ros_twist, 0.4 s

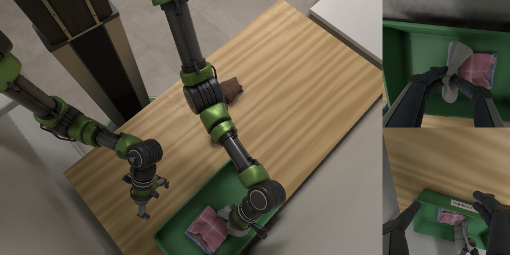R 467 -129 915, 27 -1 -96, -46 87 -14, 100, tips 0 -58 146, 12 58 146, -12 58 146. L 676 64 900, 6 4 -100, 11 -99 -3, 0, tips 0 11 144, 12 -3 146, -12 -3 147. Base. Camera 561 -53 1750, -26 20 -94, 60 80 1

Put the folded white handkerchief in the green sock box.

right_twist: {linear: {x: 0.000, y: 0.000, z: 0.000}, angular: {x: 0.00, y: 0.00, z: 0.00}}
right_gripper: {position: 0.100}
right_thumb: {thumb_x: 0.000, thumb_y: 0.000, thumb_z: 0.000}
right_index: {index_x: 0.000, index_y: 0.000, index_z: 0.000}
right_middle: {middle_x: 0.000, middle_y: 0.000, middle_z: 0.000}
left_twist: {linear: {x: -0.007, y: 0.020, z: -0.029}, angular: {x: -0.11, y: -0.02, z: -0.01}}
left_gripper: {position: 0.000}
left_thumb: {thumb_x: 0.000, thumb_y: 0.000, thumb_z: 0.000}
left_index: {index_x: 0.000, index_y: 0.000, index_z: 0.000}
left_middle: {middle_x: 0.000, middle_y: 0.000, middle_z: 0.000}
cmd_vel: {linear: {x: 0.000, y: 0.000}, angular: {z: 0.000}}
